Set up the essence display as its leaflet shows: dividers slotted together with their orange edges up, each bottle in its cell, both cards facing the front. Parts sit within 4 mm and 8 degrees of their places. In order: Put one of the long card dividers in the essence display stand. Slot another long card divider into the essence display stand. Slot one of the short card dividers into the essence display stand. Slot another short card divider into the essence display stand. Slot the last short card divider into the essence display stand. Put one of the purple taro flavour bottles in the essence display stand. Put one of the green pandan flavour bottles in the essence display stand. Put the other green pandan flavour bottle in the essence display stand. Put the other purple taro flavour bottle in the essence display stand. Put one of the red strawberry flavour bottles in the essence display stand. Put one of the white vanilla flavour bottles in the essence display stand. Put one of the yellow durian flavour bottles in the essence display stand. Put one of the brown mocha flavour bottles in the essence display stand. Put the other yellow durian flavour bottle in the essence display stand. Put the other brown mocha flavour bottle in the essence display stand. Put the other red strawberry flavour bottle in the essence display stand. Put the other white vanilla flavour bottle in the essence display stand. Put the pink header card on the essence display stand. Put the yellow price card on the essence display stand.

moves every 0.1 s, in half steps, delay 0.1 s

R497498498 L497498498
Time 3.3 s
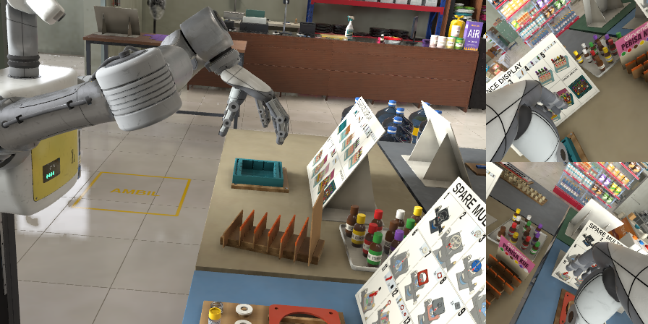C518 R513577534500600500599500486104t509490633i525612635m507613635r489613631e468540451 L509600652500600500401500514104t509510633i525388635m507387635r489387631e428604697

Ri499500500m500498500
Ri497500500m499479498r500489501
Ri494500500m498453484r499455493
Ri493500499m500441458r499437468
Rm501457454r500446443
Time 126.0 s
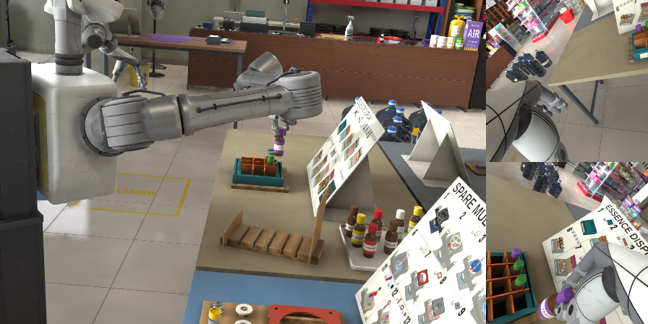C518 R535613673499600499572501569007t516534634i517566635m507549568r489546560e536561567 L403600734500600500422500438104t509510633i525388635m507387635r489387631e317605701

R480550547t500512496
R492546521t500512496
R500534503t500512496
Rt500513497
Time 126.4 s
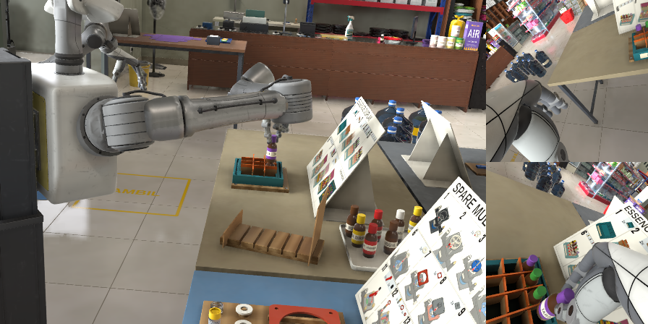C518 R533623680499600500572501569007t516534634i517565635m507549568r489546560e534568574 L403600734500600500422500438104t509510633i525388635m507387635r489387631e317605701

Rt500513497
Rt500513497
Rt500513496
R499504494501500498500t500513496
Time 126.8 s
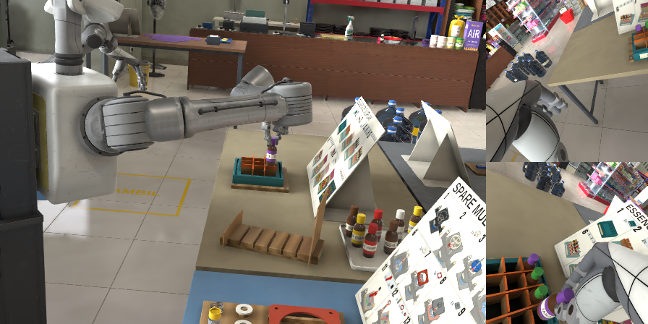C518 R533623680499600500572500569007t516534634i517566635m507549568r489546560e534568574 L403600734500600500422500438104t509510633i525388635m507387635r489387631e317605701

R500512493501498498500t500513496
R500518493t500513496
R499522494t500513496
R498528496t500513496
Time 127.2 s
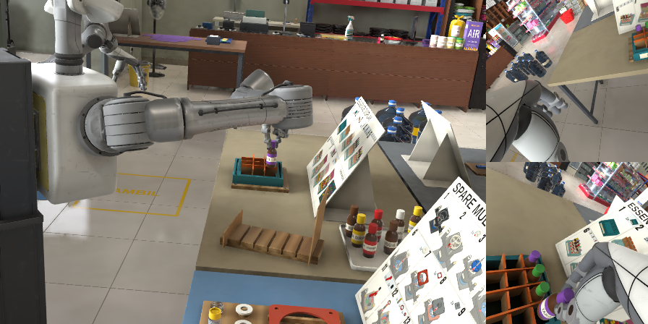C518 R533627679500600500572500570007t516534634i517566635m507549568r489546560e535570573 L403600734500600500422500438104t509510633i525388635m507387635r489387631e317605701

R500534497t500512496e499520504
R500542497t500512496e498518506
R500546497t500513496e498528506
R500544497t500513497e497530508
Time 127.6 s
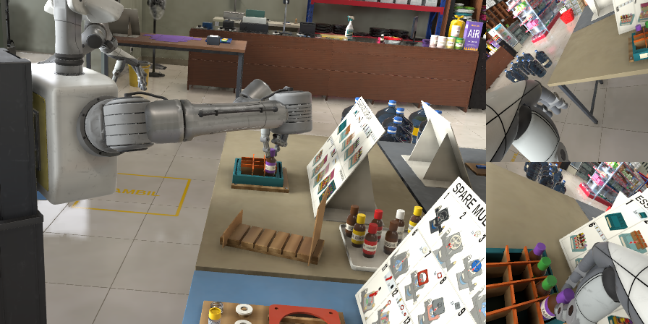C518 R533635679500600500572500570007t516534634i517565635m507549568r489546560e535575574 L403600734500600500422500438104t509510633i525388635m507387635r489387631e318605701

R501532498t500512497
R500520497t500506498i501494498
R500512497t500500499i500501500
R500504497
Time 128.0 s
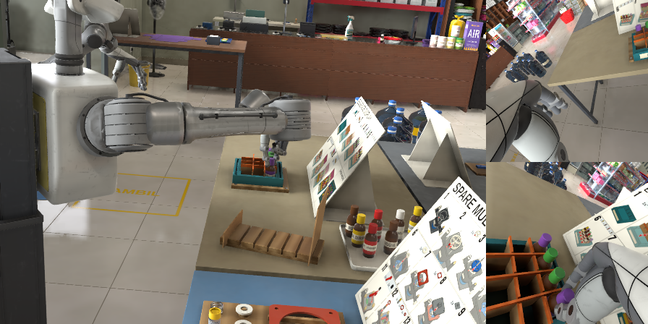C518 R533641680500600500572500570008t516533634i517566635m507549568r489546560e535578574 L403600734500600500422500438104t509510633i525388635m507387635r489387631e317605701

Rt500499500
Ri500501500
Rt500498500
Rt499496500i499505500
Ri500504500
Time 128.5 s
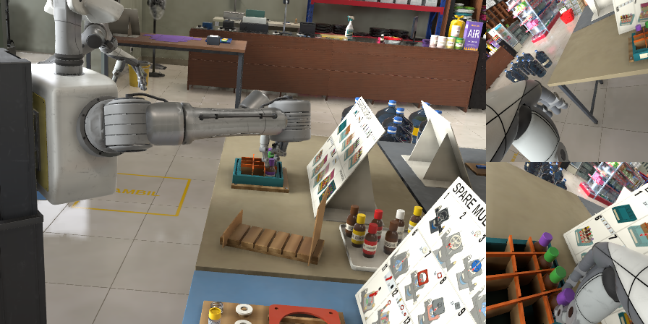C518 R533641680500600500572500570011t515531634i517568635m507549568r489546560e535578574 L403600734500600500422500438104t509510633i525388635m507387635r489387631e317605701

Ri500504500m500499503r500499503
Ri500502500m500499506r500498506
R500484497m499500507r500498508
R500466497i500502500m499500507r500498507
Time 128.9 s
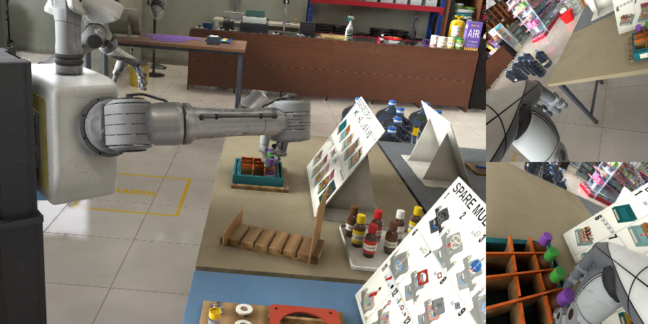C518 R533641680500600500572500570016t515528634i517573635m507548572r489545564e535578574 L403600734500600500422500438104t509510633i525388635m507387635r489387631e317605701

R501448486m499501504r500499505
R504440471m500500502
R515440442498502499500m500500502
R524446416r500500501e524460426
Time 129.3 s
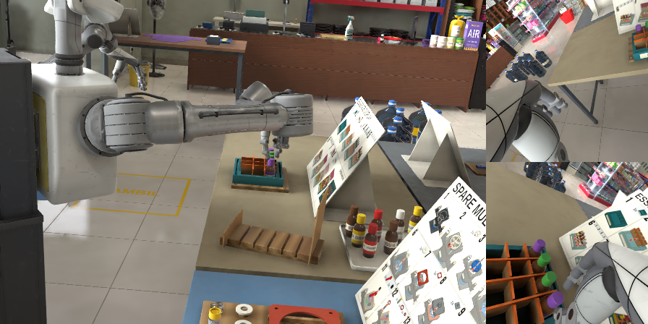C518 R534631676500600501572499570018t515528634i517575635m507548577r489543570e537572568 L403600734500600500422500438104t509510633i525388635m507387635r489387631e317605701

R531456399500502500500m500500502e527464406
R539464392m500500502e524472396
R546472393499502502500e517478399
R552476394m500499501e511480397
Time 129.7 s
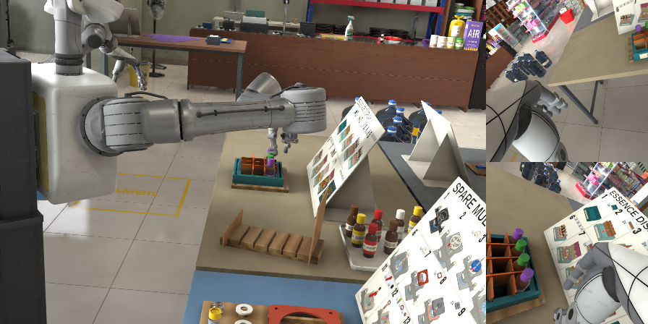C518 R540622656501600501573498569017t515527634i517575635m507548579r489543571e542565547 L403600734500600500422500438104t509510633i525388635m507387635r489387631e317605701

R555482397497504500500m500499501e505482398
R558486396e500486398
R563488400499504502500e495488402
R568490403e490490409
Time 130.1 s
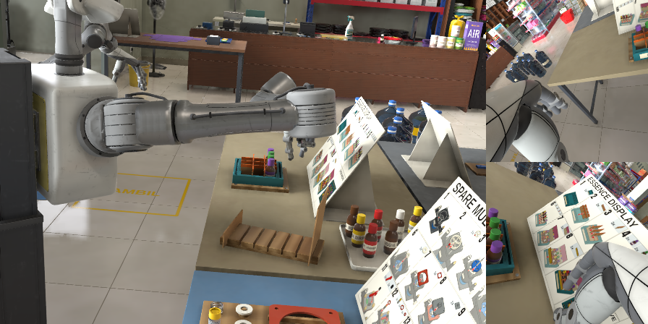C518 R552619635501600500574499567017t515527634i517575635m507547580r489543571e542562525 L403600734500600500422500438104t509510633i525388635m507387635r489387631e317605701

R573494407e486492413
R574496408498502499500e483492421
R579498412498504499500e482492430
R581502416500504500500
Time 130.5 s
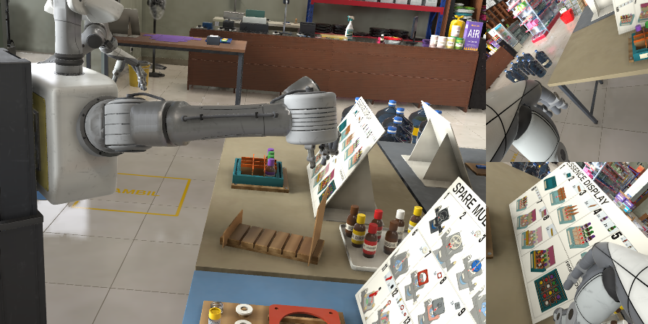C518 R566618616501600500575499566017t515527634i517575635m507547580r489543571e538560508 L403600734500600500422500438104t509510633i525388635m507387635r489387631e317605701

R586506419500504500500
R588510423
R592516428
R591520433500502500500
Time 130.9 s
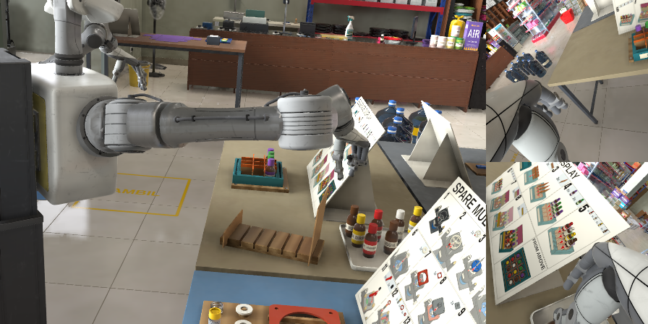C518 R584620600500600500576500565017t515527634i517575635m507547580r489543571e535561498 L403599734500600500422500438104t509510633i525388635m507387635r489387631e317605701

R583530444500504500500e501508498
R572538456
R547542473
R521542488
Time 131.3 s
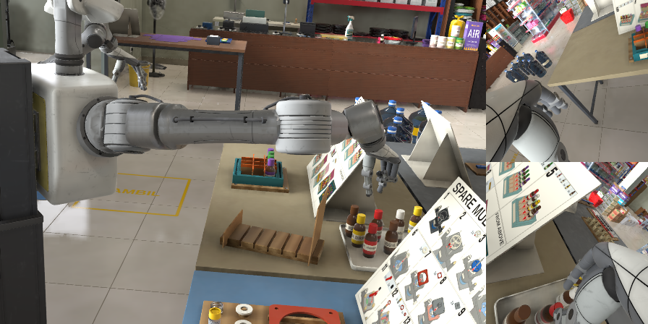C518 R600627590500600500577500563017t515527634i517575635m507547580r489543571e535563498 L403599734500600500422500438104t509510633i525388635m507387635r489387631e317605701

R504528498
R498512499
hold
hold
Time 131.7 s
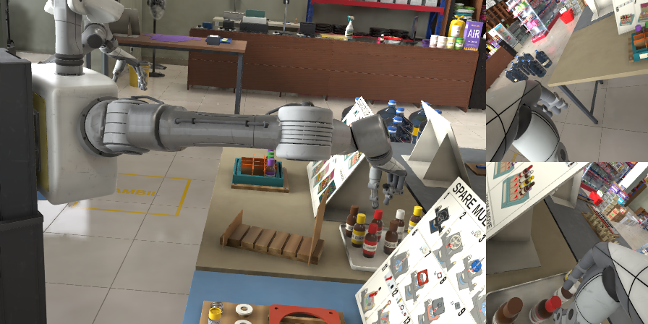C518 R602632589500600500577500563017t515527634i517575635m507547580r489543571e535565498 L403599734500600500422500438104t509510633i525388635m507387635r489387631e317605701

hold
hold
R500498500
hold
hold
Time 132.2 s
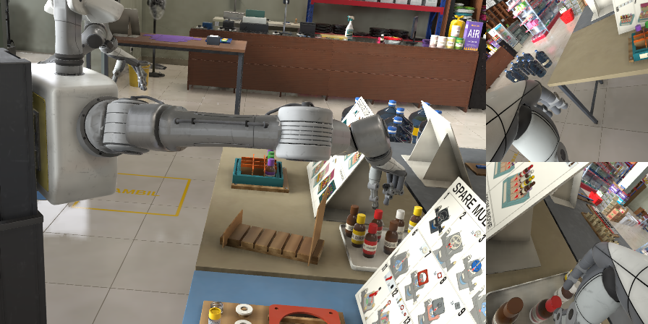C518 R602632589500600500577500563017t515527634i517575635m507547580r489543571e536565498 L403599734500600500422500438104t509510633i525388635m507387635r489387631e317605701

R498498499
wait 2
R498510499
R496522499
R497532498
R498536499i499499500
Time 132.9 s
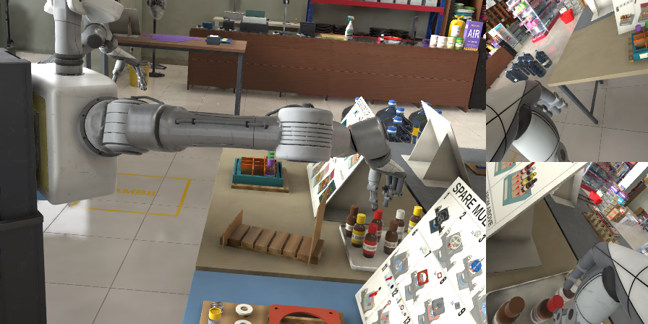C518 R602635589500600500577500563017t515527634i517575635m507547580r489543571e536567498 L403599734500600500422500438104t509510633i525388635m507387635r489387631e317605701

R498532499t500504500i499496500
R498526499
Ri500495500
R498502499t500503500i500495500
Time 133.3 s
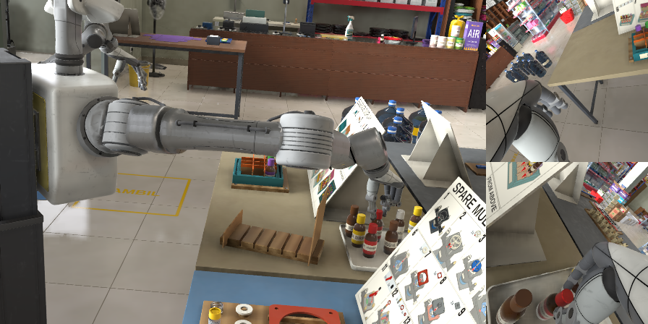C518 R602641589500600500577500563012t515531634i516572635m507547580r489543571e536570499 L403599734500600500422500438104t509510633i525388635m507387635r489387631e317605701

Ri500495500
R498496499t501503501i501495500
R498480499i501494500
R498460499t500501499i501497499
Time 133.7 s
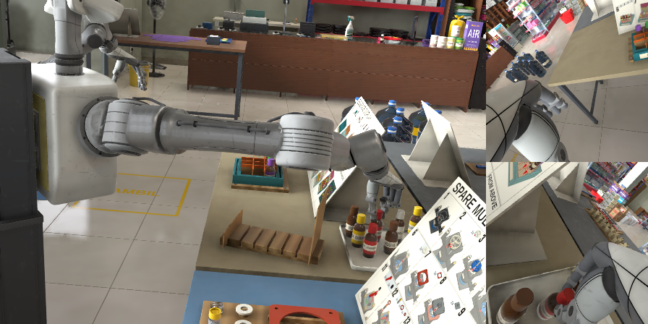C518 R602641589500600500577500563008t516532635i517567636m507547580r489543571e536569499 L403599734500600500422500438104t509510633i525388635m507387635r489387631e317605701

R498434499t501507497i501492497m500500498r500501498
R497420498t501513495i501488495m500500496r500500497e496462502
R496418499t501515496i501487496r500500497
R489426502t501514496i502488496m500500497r500500497
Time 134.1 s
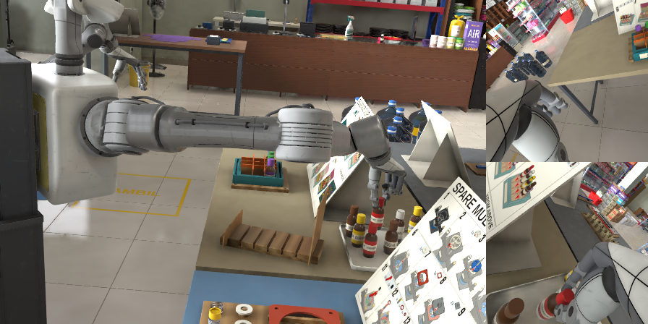C518 R602628589501600500578500563007t516533634i517565635m507547578r489544569e535562498 L403599734500600500422500438104t509510633i525388635m507387635r489387631e317605701

R466436510t501513496m500500497r500500497
R441446519t501513497m500500497r500500497
R420454528t501513497m500500497r500500497
R407462539500498500500t501513497m500500497r500501497
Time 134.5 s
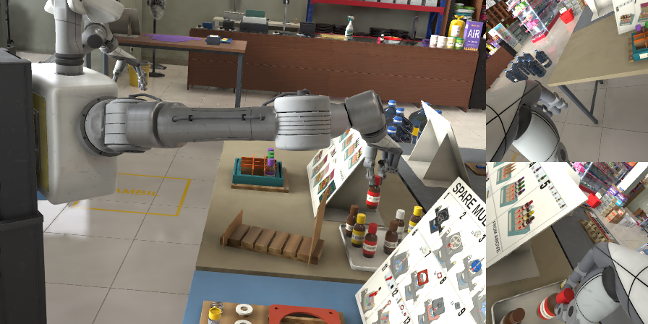C518 R593616592501600500578499563006t516533634i517565635m507547574r489543565e533558496 L403599734499600500422500438104t509510633i525388635m507387635r489387631e317605701

R403470548t501513496m500500497r500501497
R401478554499498502500t501513496m500500497r500501497e507484528
R405482559
R407482563500498503500t501513496m500501497r500501498
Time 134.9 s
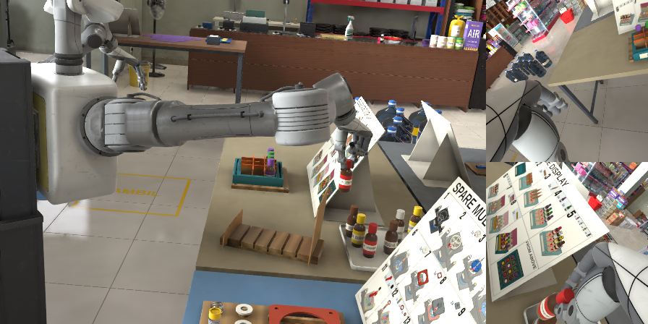C518 R574610603501600500577499564006t516534634i517565635m507547570r489545562e534555500 L403599734499600500422500438104t509510633i525388635m507387635r489387631e317605701

R412486567500498503500
R414488571500496500500
R417492576
R421494578e518496587
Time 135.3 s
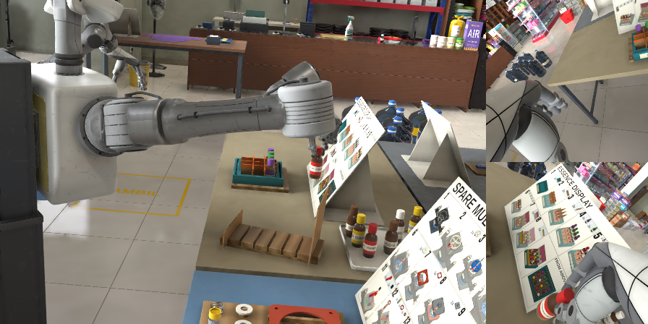C518 R556608617501600500576499565007t516534634i517566635m507548568r489546560e538555512 L403599734499600500422500438104t509510633i525388635m507387635r489387631e318605701

R427494583500498503500e515496595
R429496587500496503500e510496601
R435498589
R440500592
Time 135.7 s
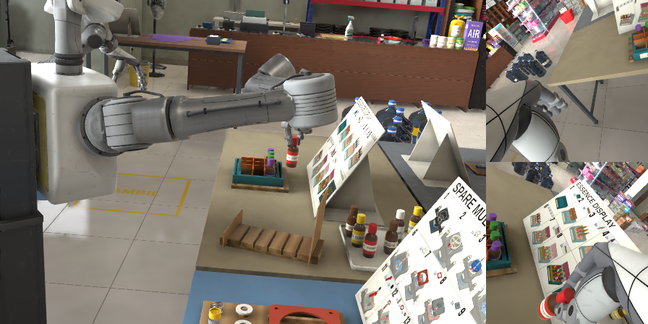C518 R542607635500600500575501566007t516534634i517566635m507548568r489546560e541554532 L403600734499600500422500438104t509510633i525388635m507387635r489387631e317605701

R445500596501498498500
R449502597e488504612
R455506599e481502607
R461508601502498501500
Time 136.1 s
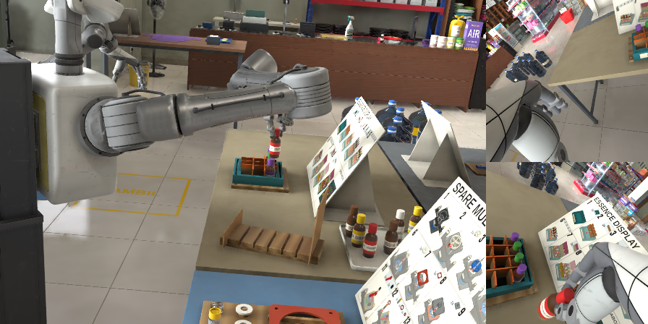C518 R531608656500600499574500567007t516534634i517566635m507548568r489546560e538555555 L403600734499600500422500438104t509510633i525388635m507387635r489387631e317605701

R467510602
R472512603503496500500
R478516605
R483518604e453520599
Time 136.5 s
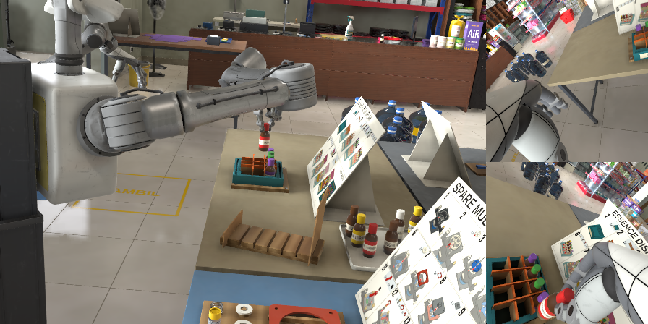C518 R525610678499600499573501569007t516534634i517566635m507548568r489546560e532558576 L403600734499600500422500438104t509510633i525388635m507387635r489387631e317605701

R489524603
R493528601501498498500
R500534589
R505538571504498498500
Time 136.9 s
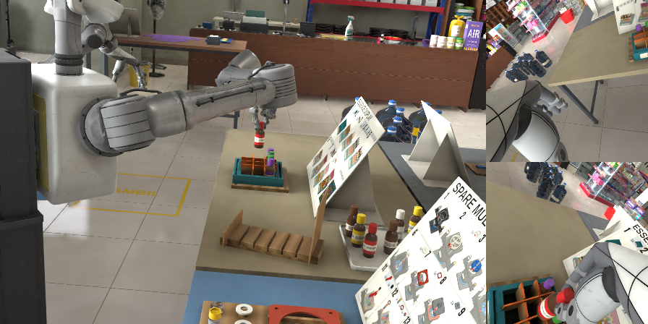C518 R522616699499600498572502569007t516534634i517566635m507548568r489546560e520563595 L403600734500600500422500438104t509510633i525388635m507387635r489387631e317605701

R507538545
R506534522
R504520505
R502508497
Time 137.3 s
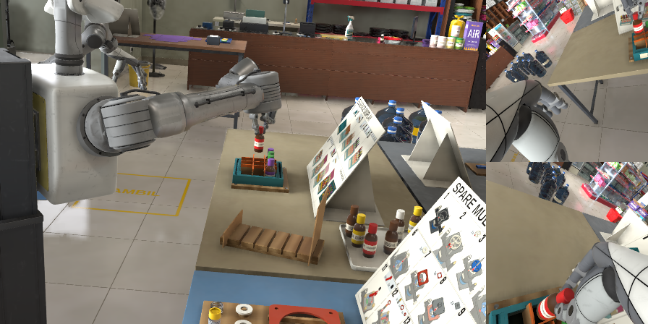C518 R523623708500600499572501570007t516534634i517566635m507548568r489546560e516569601 L403600734500600500422500438104t509510633i525388635m507387635r489387631e318605701

hold
hold
hold
hold
R501496496
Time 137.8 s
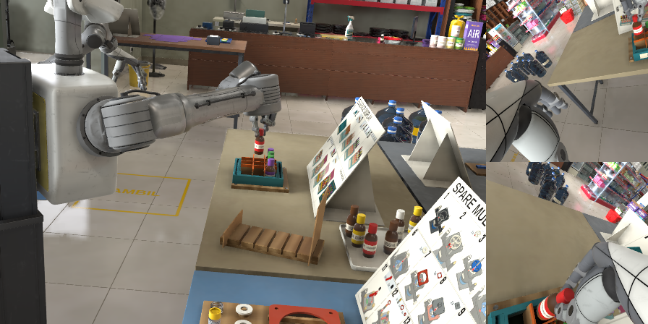C518 R523624708500600500572500570007t516534634i517566635m507548568r489546560e517569600 L403600734500600500422500438104t509510633i525388635m507387635r489387631e317605701

R502496494
hold
hold
hold
R500508497
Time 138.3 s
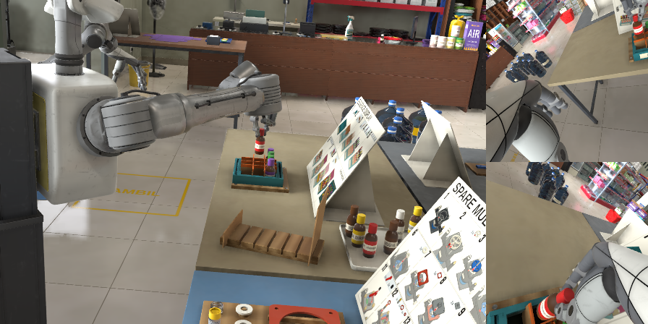C518 R524624708500600500572500570007t516534634i517566635m507548568r489546560e517569600 L403600734500600500422500438104t509510633i525388635m507387635r489387631e318605701

R500520497500502500500e493510510
R501530496e494512508
R501536496
R500546497
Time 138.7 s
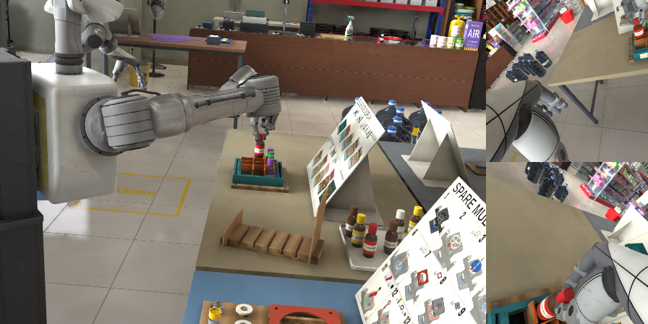C518 R524630708500600500572500569007t516534634i517566635m507548568r489546560e517571600 L403600734500600500422500438104t509510633i525388635m507387635r489387631e317605701

R500552497
R500546497
R500536497t501510497i501491497r500501500
R500520497t500503499i500497499
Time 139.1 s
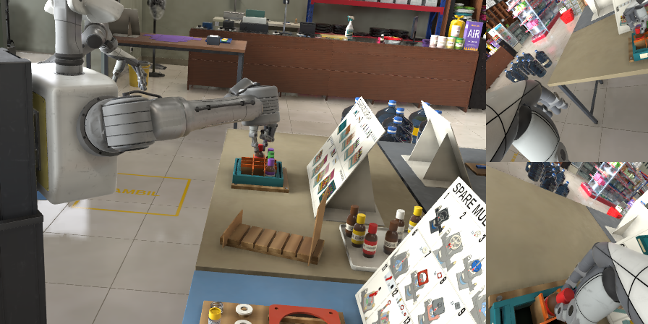C518 R524639708500600500572500569007t516534634i517566635m507548568r489546560e517578601 L403600734500600500422500438104t509510633i525388635m507387635r489387631e317605701

R500510497t500499500i500501500r500499500
Rr500499500
Rt500499500
Rt500499500i500501500
Rt500497500i500503500
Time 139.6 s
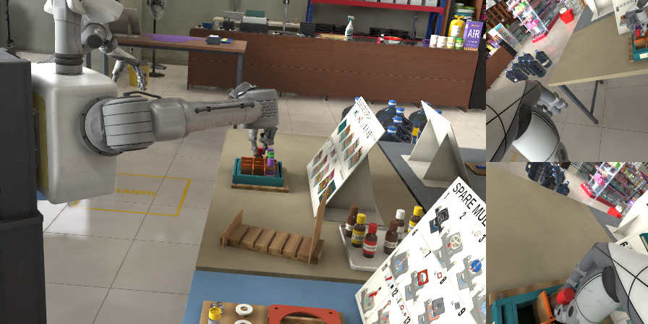C518 R524641708500600500572500569010t515532634i517567635m507548568r489545560e517579601 L403600734500600500422500438104t509510633i525388635m507387635r489387631e317605701

Rt499495500i499506500m500500502r500499503
Rm500500505r500499506
Rt500498500i500503500m500497506r500499508
R501492496i500501500m500499507r500499506
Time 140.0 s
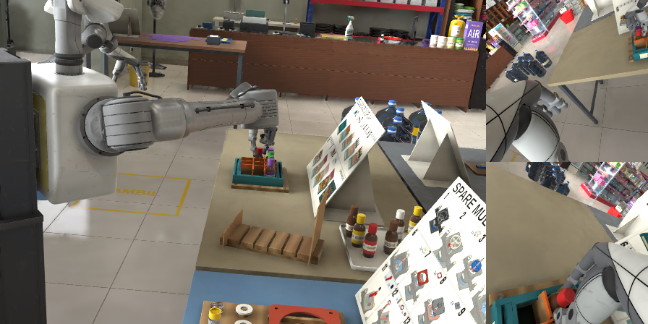C518 R524641708500600500572500569017t515527634i516573635m507547572r489544566e517579601 L403600734500600500422500438104t509510633i525388635m507387635r489387631e317605701

R501476496m500501505r500499505
R500458493i500501500m500501505
R499440482m500500502r500500502e510464490
R501430461m499500502e523450472
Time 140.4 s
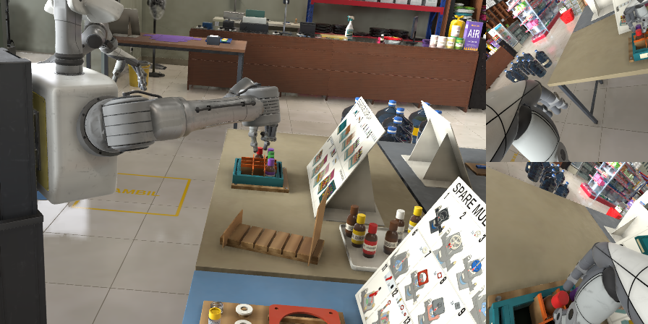C518 R524634707500600500572500569017t515527634i516574635m507547578r489543571e518575599 L403600734500600500422500438104t509510633i525388635m507387635r489387631e317605701

R504430434m499500502
R510440408
R517442396m500500501
R521452389497502500500
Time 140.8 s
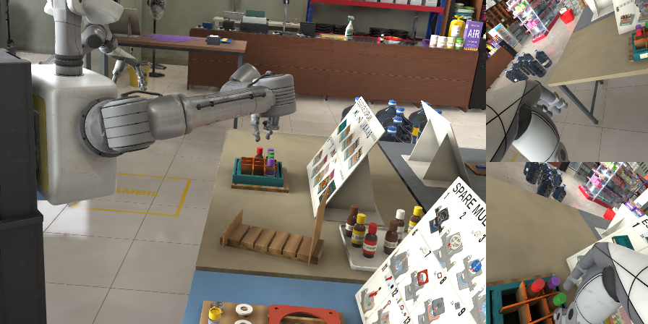C518 R526621691501600501572499569017t515527634i517575636m506547580r489543571e528565584 L403599734500600500422500438104t509510633i525388635m507387635r489387631e318605701

R527460388e546468407
R531466389497502500500e541470403
R538470389e536476400
R544474389498502503500e530482398
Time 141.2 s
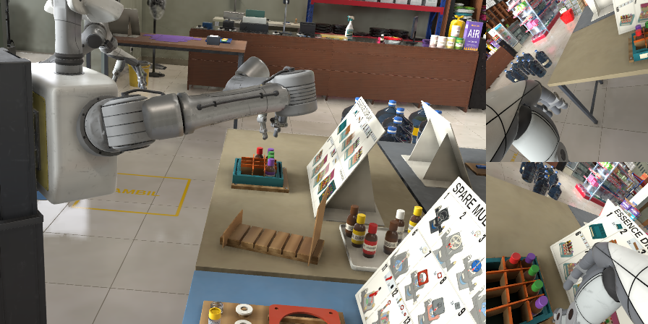C518 R532614669502600501573498568017t515527634i517575636m507547580r489543571e537559564 L403600734500600500422500438104t509510633i525388635m507387635r489387631e317605701

R550476390498502503500e524484396
R555478394499502502500e517486396
R558480396e511490397
R564484398499502502500e505490398
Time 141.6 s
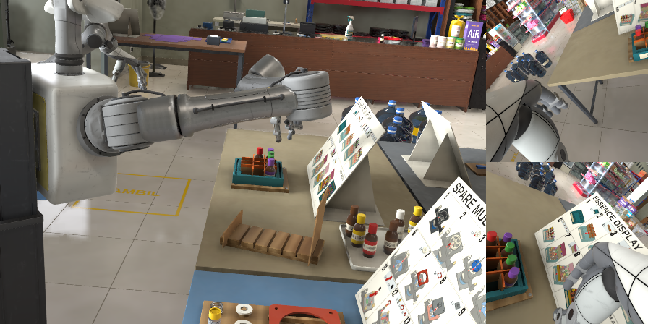C518 R542610648501600501574499567017t515527634i517575636m507547580r489543571e541557541 L403600734500600500422500438104t509510633i525388635m507387635r489387631e317605701

R569486402
R574488405497504500500
R576490409
R581492413
